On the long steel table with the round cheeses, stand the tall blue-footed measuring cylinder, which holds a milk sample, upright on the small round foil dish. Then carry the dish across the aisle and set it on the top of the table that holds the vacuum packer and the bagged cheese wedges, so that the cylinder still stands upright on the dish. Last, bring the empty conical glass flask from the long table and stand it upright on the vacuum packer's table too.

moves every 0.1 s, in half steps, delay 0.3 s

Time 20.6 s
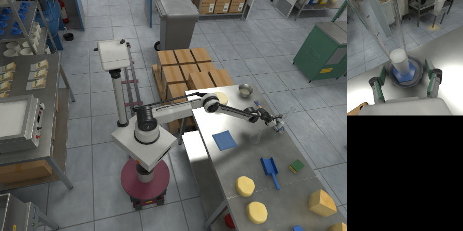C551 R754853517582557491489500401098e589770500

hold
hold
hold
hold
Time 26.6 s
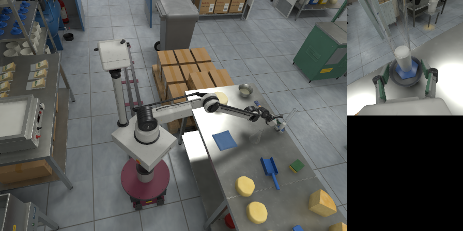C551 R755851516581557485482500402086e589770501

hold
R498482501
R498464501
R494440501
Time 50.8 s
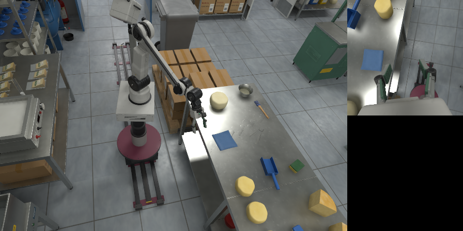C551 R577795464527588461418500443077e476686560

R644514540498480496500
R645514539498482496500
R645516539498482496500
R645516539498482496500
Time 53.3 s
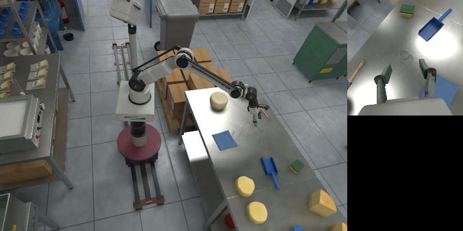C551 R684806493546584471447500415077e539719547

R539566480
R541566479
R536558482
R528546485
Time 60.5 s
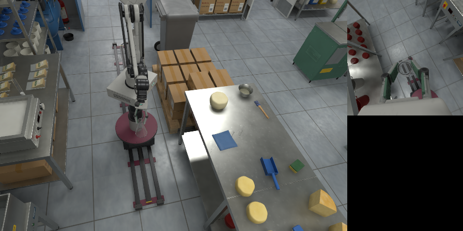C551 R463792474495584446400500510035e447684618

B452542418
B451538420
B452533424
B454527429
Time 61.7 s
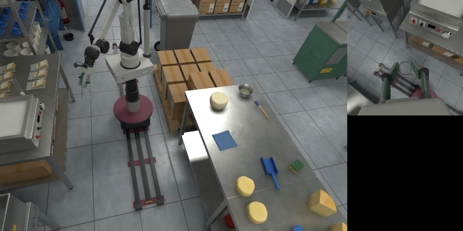C551 R357792552465584458423500564035e426684679

R502500499
hold
hold
hold
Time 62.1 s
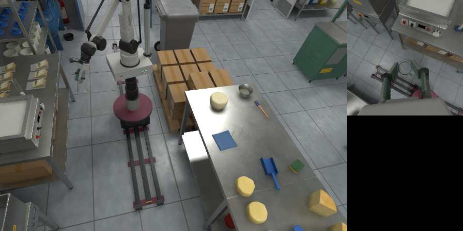C551 R350792558463584460426500568035e424684683

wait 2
R478504510500504500500
R454512523500510500500
R421520539500518500500
R397526549500522500500
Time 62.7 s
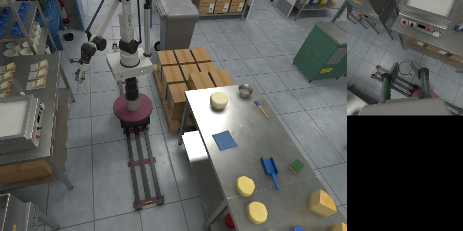C551 R350792558463584460426500568035e424684683

R383528556500526500500
R376530561500526500500
R374532562501528502500
R374532562501526502500
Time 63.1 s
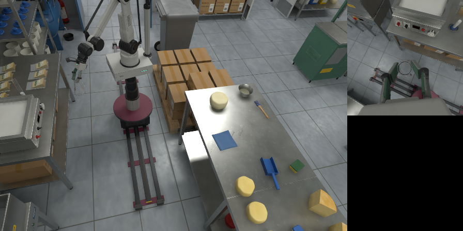C551 R338795564460584463433500574035e421684679

R373532563501526502500
R373532563500526500500
R373532563502526499500
R374532562502524499500
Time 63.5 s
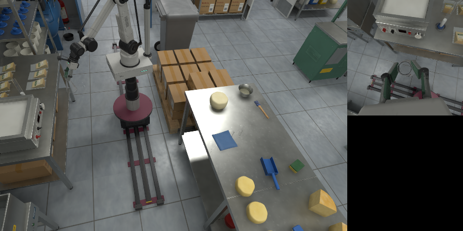C551 R318800573455584469444500583035e415685673

R374532562503524501500
R374532562501522502500
R374532562501522502500
R374532562500522500500
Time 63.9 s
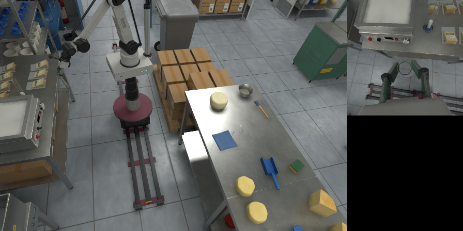C551 R298805583452584475455500590035e404688668

R373532563500522500500
R374534560500520500500
R378546551501518502500
R388560538501514502500
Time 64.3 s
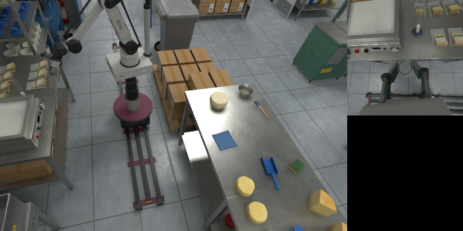C551 R278811593449584482467500594035e392692663

R401578524501510502500
R412590510500506500500
R421598501500504500500
R429600493
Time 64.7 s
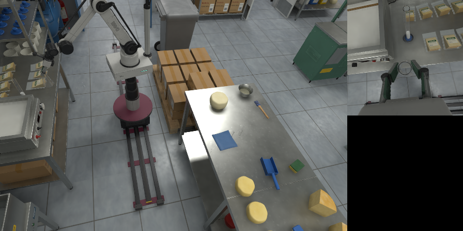C551 R259818601447584487476500597035e378699659

R434600491
R440596490
R449584490
R461566492
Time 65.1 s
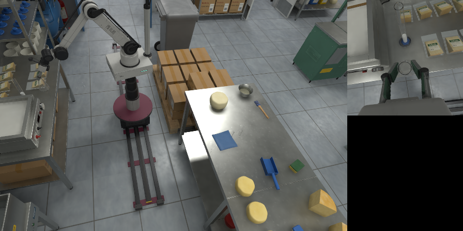C551 R246834601447584488478500597035e363710653

R475542494
hold
hold
hold
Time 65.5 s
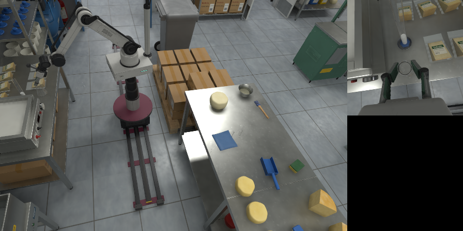C551 R238847599447584488478500598035e354719649

hold
hold
hold
R501498497
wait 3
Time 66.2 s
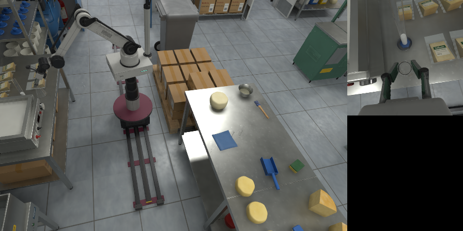C551 R237849599447584488478500598035e353720649

hold
R500516500
R500534500
R500548500
R500552500
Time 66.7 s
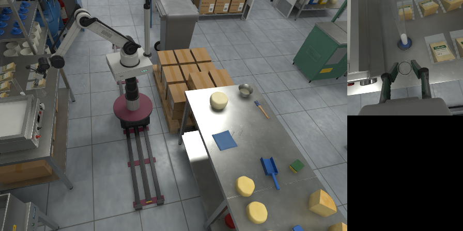C551 R237849599447584488478500598035e353720649

R501544502
R501534502
R500520500
R500510500500500500537
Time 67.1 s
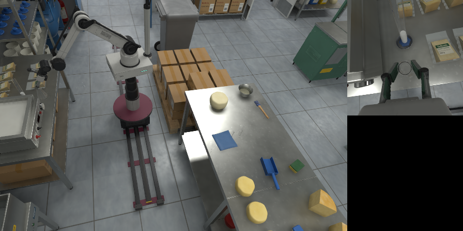C551 R237857599446584488478500598035e350724647

hold
hold
hold
hold
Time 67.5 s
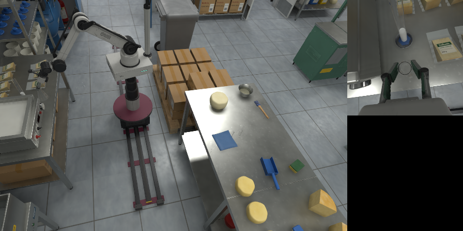C551 R237859599446584488478500598042e349726647

hold
hold
hold
R510484502500500500505
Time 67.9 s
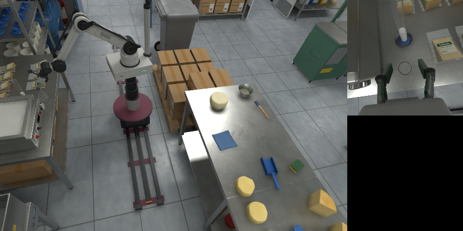C551 R237859599446584488478500598072e349726647

R522464505500500500514
R539438508
R553418511500500500513
R561406514
R567400516500500500514
R565400516
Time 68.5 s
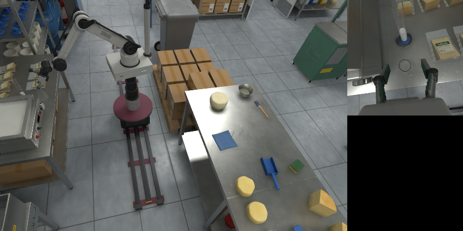C551 R240853600446584488478500598088e354719649

R559406515500500500507
R550422512
R537442509
R522464505
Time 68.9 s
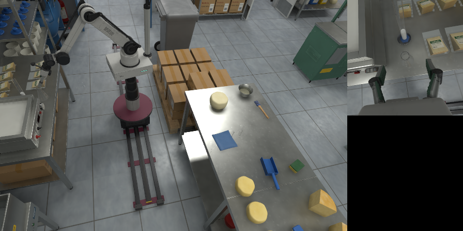C551 R251838602447584488478500598108e367707654

R512482501
hold
hold
hold
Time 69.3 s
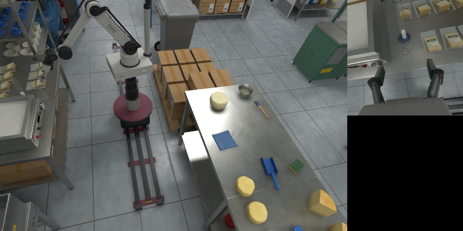C551 R257828603447584488478500598110e374701657

hold
hold
hold
hold
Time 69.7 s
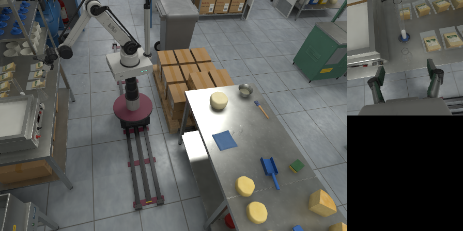C551 R257828603447584488478500598110e374701658

hold
hold
hold
hold
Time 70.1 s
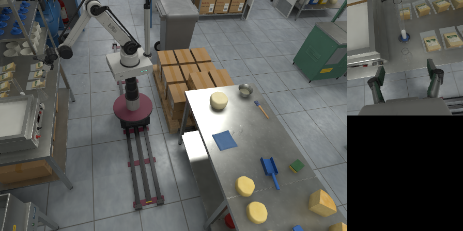C551 R257828603447584488478500598110e374701658

done
